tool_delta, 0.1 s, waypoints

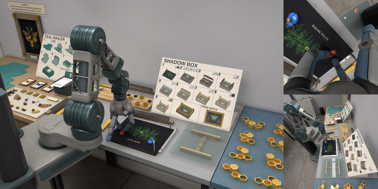R -122 796 1128, 0 100 0, -87 0 49, 16, tips 0 -17 157, 118 0 143, 0 18 158, -116 0 144. Base. Camera 846, -2 48 88, 100 4 0

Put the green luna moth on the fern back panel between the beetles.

R500500493500500500499t500500500i505500496m500501500r494500495 B500500500
